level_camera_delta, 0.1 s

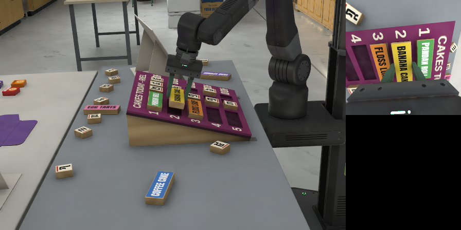R -12 492 1386, -25 97 0, -97 -25 0, 45. Base. Camera 1424, -2 38 93, 100 5 0

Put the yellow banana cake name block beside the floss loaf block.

R499505500500500501489
